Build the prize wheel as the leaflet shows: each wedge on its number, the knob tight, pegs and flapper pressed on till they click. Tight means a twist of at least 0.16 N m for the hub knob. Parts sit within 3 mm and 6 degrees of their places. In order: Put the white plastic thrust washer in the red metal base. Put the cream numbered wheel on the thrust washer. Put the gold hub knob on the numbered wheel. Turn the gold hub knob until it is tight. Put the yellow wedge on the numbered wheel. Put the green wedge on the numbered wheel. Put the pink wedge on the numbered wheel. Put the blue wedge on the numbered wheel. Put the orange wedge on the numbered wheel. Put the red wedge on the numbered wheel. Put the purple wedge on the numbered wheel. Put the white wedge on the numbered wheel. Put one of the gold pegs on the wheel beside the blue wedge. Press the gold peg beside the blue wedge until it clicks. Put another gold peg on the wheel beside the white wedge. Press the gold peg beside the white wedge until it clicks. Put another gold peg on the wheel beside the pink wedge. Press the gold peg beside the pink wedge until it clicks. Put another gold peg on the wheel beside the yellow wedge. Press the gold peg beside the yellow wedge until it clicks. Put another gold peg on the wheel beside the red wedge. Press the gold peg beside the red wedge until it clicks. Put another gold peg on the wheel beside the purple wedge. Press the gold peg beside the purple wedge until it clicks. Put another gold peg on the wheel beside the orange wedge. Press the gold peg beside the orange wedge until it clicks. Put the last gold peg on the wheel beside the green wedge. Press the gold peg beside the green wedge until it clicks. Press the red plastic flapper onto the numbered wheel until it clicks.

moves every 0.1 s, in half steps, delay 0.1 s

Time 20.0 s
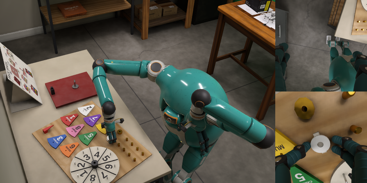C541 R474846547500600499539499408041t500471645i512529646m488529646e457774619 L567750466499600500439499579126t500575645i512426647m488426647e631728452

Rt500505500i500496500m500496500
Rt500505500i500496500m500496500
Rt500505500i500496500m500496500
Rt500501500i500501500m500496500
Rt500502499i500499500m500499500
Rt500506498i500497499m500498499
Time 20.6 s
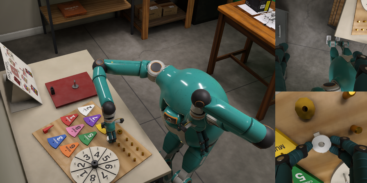C541 R474846547500600500539500408034t500474646i512526646m488524646e457774619 L567750466499600500439499579126t500575645i512426647m488426647e631728452

Rt500509498i500494499m500496499
Rt500510498i500493499m500495499
hold
Ri500492498m500494498
Rt500508497
hold
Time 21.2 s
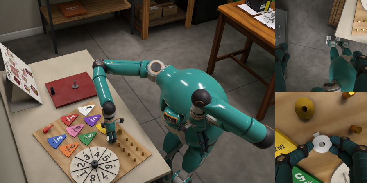C541 R474846547500600499539499408031t500476646i512526646m488524646e457774619 L567750466499600500439499579126t500575645i512426647m488426647e631728452

R500496500
R500484502
R498460504500502500500
R495434510500504500500
R483422527500510500500
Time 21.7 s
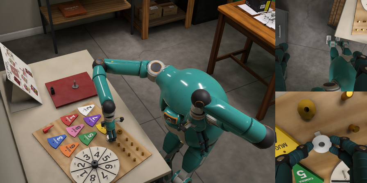C541 R474842547500600500539499408031t500476645i512525646m488523646e457772619 L567750466499600500439499579126t500575645i512426647m488426647e631728452

R469426552502516500500
R458442570500522500500
R451462583500528500500e531458588
R447480591500534500500
R445492591502536500500
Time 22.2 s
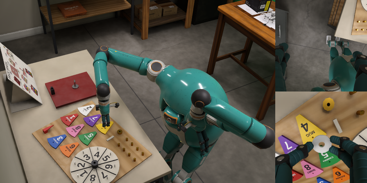C541 R465825562500600499523499403031t500476645i512525646m488523646e462761637 L567750466499600500439499579126t500575645i512426647m488426647e631728452

R445498593502536500500
R445500593500536500500
R445500593500536500500
R445500593502536500500
R445500593502536500500
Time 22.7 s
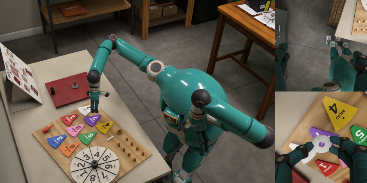C541 R450824587500600499489499401031t500476645i512525646m488523646e474754657 L567750466499600500439499579126t500575645i512426647m488426647e631728452

R443500593500536502500
R445500593500536502500
R445500593500536500500
R445500591502536500500
R445500591502536502500
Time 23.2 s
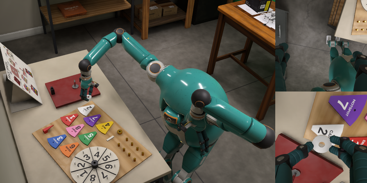C541 R435824612500600499456499410031t500476645i512525646m488523646e484750666 L567750466499600500439499579126t500575645i512426647m488426647e631728452

R447500591500536502500
R445500593500536500500
R445500593500536500500
R445500591500534500500
R449502587502530502500
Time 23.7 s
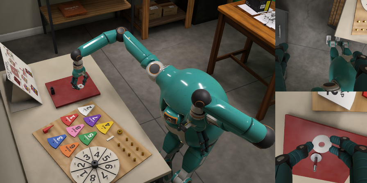C541 R418824639500600499426499432031t500476645i512525646m488523646e485750667 L567750466499600500439499579126t500575645i512426647m488426647e631728452

R452502581502526502500
R462504564502520500500
R476508541500512500500
R489510519500506502500
R496504508502502502500
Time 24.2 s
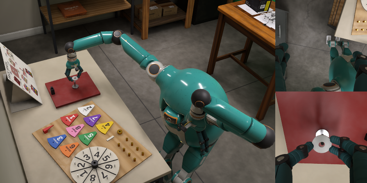C541 R408826656500600499415499447031t500476645i512525646m488523646e481753665 L567750466499600500439499579126t500575645i512426647m488426647e631728452

hold
hold
hold
R496506500
R494512500498500500500
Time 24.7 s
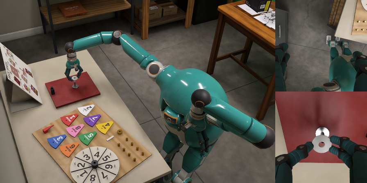C541 R408826656499600500415499447031t500476645i512525646m488523646e481753665 L567750466499600500439499579126t500575645i512426647m488426647e631728452

R496520500
R498522500498500500500
R500524500498500500500
R500524500498500500500
R500524500
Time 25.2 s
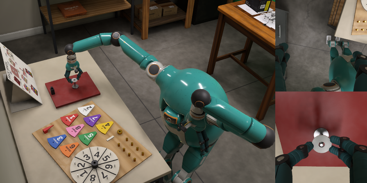C541 R407831656499600498415499447031t500476645i512525646m488523646e480755664 L567750466499600500439499579126t500575645i512426647m488426647e631728452

R500524500498500500500
R500526500
R500526500
R500524498
R500522498
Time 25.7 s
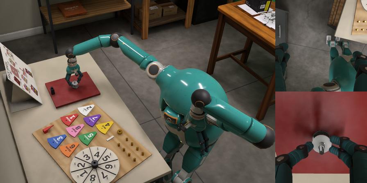C541 R407838657499600497415498448031t500476645i512525646m488523646e478757663 L567750466499600500439499579126t500575645i512426647m488426647e631728452

R500520498
R500516498
R500510500
hold
hold
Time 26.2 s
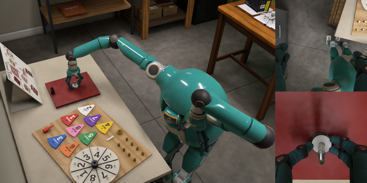C541 R407842656499600497415498448031t500476645i512525646m488523646e478759663 L567750466499600500439499579126t500575645i512426647m488426647e631728452

hold
Rt500504499i500496499m500497500
Rt500499500i500499500m500499500
Rt500498500i500502500m500502500
Rt500498500i500503500m500503500
Rt500497500i500504500m500504500
Rt500493500i500507500m500507500
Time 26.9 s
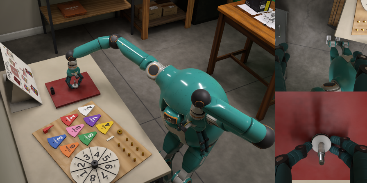C541 R407842656499600497415498448035t500473645i512527646m488525646e478759663 L567750466499600500439499579126t500575645i512426647m488426647e631728452

Ri500505500
Rt500495500m500505500
hold
hold
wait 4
R500486500
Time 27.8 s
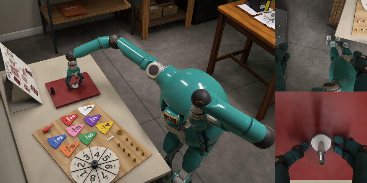C541 R407842656499600497415498448049t500466645i512532646m488532646e478759663 L567750466499600500439499579126t500575645i512426647m488426647e631728452

R500470498
R500442496
R503426488
R517442449
R529474402500498500500
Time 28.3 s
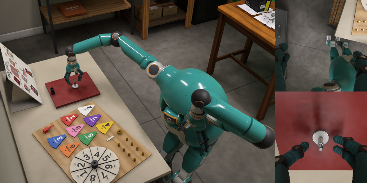C541 R408829654499600497415498448049t500466645i512532646m488532646e481753665 L567750466499600500439499579126t500575645i512426647m488426647e631728452

R535494378
R537498376500498500500
R539500376500496500500
R539500376500496500500
R537502376500496498500
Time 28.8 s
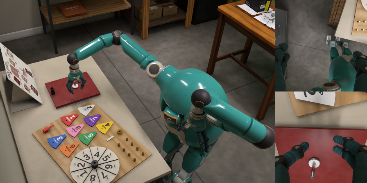C541 R418828622499600498416498445049t500466645i512532646m488532646e479754663 L567750466499600500439499579126t500575645i512426647m488426647e631728452

R537502378500494498500
R537500378500494500500e461520456
R539500378500496500500
R539500376500496500500
R539502376500494500500
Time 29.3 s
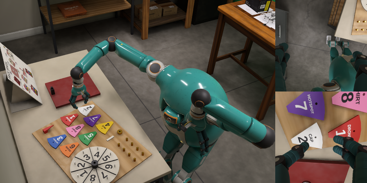C541 R427827592499600498419498442049t500466645i512532646m488532646e470759653 L567750466499600500439499579126t500575645i512426647m488426647e631728452

R537500376
R537500378500496500500
R539500376500494500500e467522406
R539500376500494500500e472516397
R537500376500496500500e480516393
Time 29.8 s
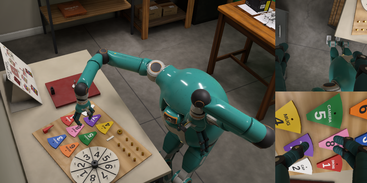C541 R439828555499600499422499438049t500466645i512532646m488532646e458768625 L567750466499600500439499579126t500575645i512426647m488426647e631728452

R539500376500496500500e488516387
R539500378500494500500e498514384
R539502380500494500500e507512383
R539500376e517508381
R539502380500496500500e525508382
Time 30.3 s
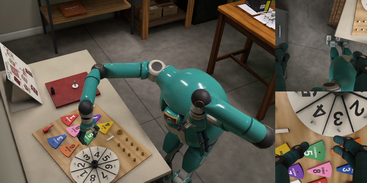C541 R448828525500600500425500434049t500466645i512532646m488532646e457771600 L567750466499600500439499579126t500575645i512426647m488426647e631728452

R534506392500496500500e532508392
R527510410500496500500e535508412
R517516445
R509524475
R502516494
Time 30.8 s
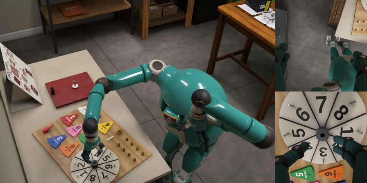C541 R457831499501600501427501432049t500466645i512532646m488532646e466774573 L567750466499600500439499579126t500575645i512426647m488426647e631728452

hold
hold
R500500500
R500502500
R500510500498498500500
